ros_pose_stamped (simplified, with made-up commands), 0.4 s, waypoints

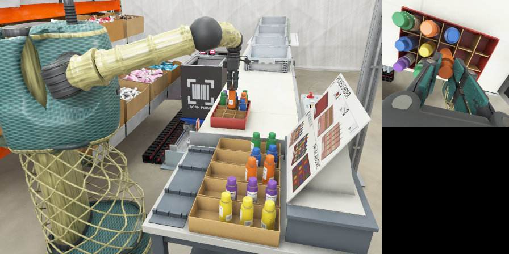R 734 237 184, 0 0 -100, -27 -96 0, 23. Base. Camera 522 -1269 631, -1 91 -41, 100 0 -2
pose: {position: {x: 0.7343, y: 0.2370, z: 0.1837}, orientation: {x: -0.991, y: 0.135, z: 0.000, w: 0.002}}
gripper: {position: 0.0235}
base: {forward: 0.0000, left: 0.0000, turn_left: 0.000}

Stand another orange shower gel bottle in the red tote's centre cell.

pose: {position: {x: 0.7343, y: 0.2362, z: 0.1368}, orientation: {x: -0.991, y: 0.135, z: 0.000, w: 0.002}}
gripper: {position: 0.0005}
